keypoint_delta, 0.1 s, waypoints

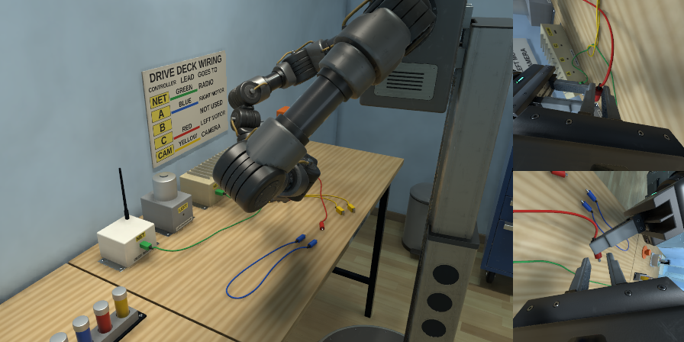R -2 555 1099, 16 70 -70, 6 -72 -70, 30. L 26 567 1081, -35 68 64, 6 70 -71, 13. Base. Camera 681, 0 42 91, 100 0 0

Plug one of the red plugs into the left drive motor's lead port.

R503488521500500500500499501 L491499500502495505505514488 B500500500
